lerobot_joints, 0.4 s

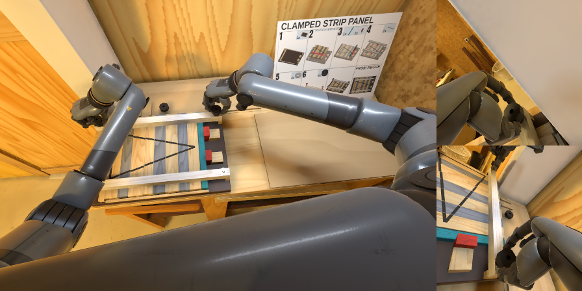R joints 31 52 -53 110 55 -47 1, 536 -97 100, 0 2 -100, 59 81 2, 16, tips 16 24 123, 25 68 125, 6 45 64, -14 43 57. L joints 23 18 -27 81 -16 -110 110, 570 302 101, 5 13 -99, -1 -99 -13, 16, tips 17 -24 123, 25 -68 125, 6 -45 63, -14 -43 57. Torso joints 834. Base. Head -12 63. Camera 112 -14 678, 44 -9 -89, -21 -98 0
{"right_j1.pos": 30.8, "right_j2.pos": 52.3, "right_j3.pos": -52.6, "right_j4.pos": 109.9, "right_j5.pos": 55.1, "right_j6.pos": -47.2, "right_j7.pos": 1.4, "right_grip.pos": 16, "right_thumb_x.pos": 16.2, "right_thumb_y.pos": 24.0, "right_thumb_z.pos": 123.4, "right_index_x.pos": 25.4, "right_index_y.pos": 67.6, "right_index_z.pos": 124.8, "right_middle_x.pos": 5.6, "right_middle_y.pos": 44.6, "right_middle_z.pos": 63.8, "right_ring_x.pos": -13.6, "right_ring_y.pos": 43.0, "right_ring_z.pos": 56.6, "left_j1.pos": 23.5, "left_j2.pos": 18.1, "left_j3.pos": -27.2, "left_j4.pos": 81.3, "left_j5.pos": -15.6, "left_j6.pos": -110.2, "left_j7.pos": 110.2, "left_grip.pos": 16, "left_thumb_x.pos": 16.7, "left_thumb_y.pos": -24.4, "left_thumb_z.pos": 123.2, "left_index_x.pos": 25.4, "left_index_y.pos": -68.2, "left_index_z.pos": 124.8, "left_middle_x.pos": 5.6, "left_middle_y.pos": -44.8, "left_middle_z.pos": 63.1, "left_ring_x.pos": -13.6, "left_ring_y.pos": -43.1, "left_ring_z.pos": 56.8, "t1.pos": 833.8, "forward.pos": 0.0, "left.pos": 0.0, "turn_left.pos": 0.0, "pan.pos": -12.0, "tilt.pos": 63.2}

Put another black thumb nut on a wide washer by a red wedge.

{"right_j1.pos": 30.8, "right_j2.pos": 51.8, "right_j3.pos": -52.9, "right_j4.pos": 108.8, "right_j5.pos": 55.2, "right_j6.pos": -46.8, "right_j7.pos": 0.8, "right_grip.pos": 1, "right_thumb_x.pos": 18.7, "right_thumb_y.pos": 35.5, "right_thumb_z.pos": 121.2, "right_index_x.pos": 24.4, "right_index_y.pos": 55.1, "right_index_z.pos": 121.3, "right_middle_x.pos": 5.6, "right_middle_y.pos": 44.6, "right_middle_z.pos": 63.7, "right_ring_x.pos": -13.4, "right_ring_y.pos": 42.6, "right_ring_z.pos": 56.6, "left_j1.pos": 23.7, "left_j2.pos": 18.1, "left_j3.pos": -27.2, "left_j4.pos": 80.8, "left_j5.pos": -15.5, "left_j6.pos": -109.9, "left_j7.pos": 110.3, "left_grip.pos": 0, "left_thumb_x.pos": 19.5, "left_thumb_y.pos": -37.4, "left_thumb_z.pos": 120.3, "left_index_x.pos": 24.5, "left_index_y.pos": -55.6, "left_index_z.pos": 120.8, "left_middle_x.pos": 5.6, "left_middle_y.pos": -44.8, "left_middle_z.pos": 63.0, "left_ring_x.pos": -13.5, "left_ring_y.pos": -43.2, "left_ring_z.pos": 56.8, "t1.pos": 833.7, "forward.pos": 0.0, "left.pos": 0.0, "turn_left.pos": 0.0, "pan.pos": -12.1, "tilt.pos": 63.0}
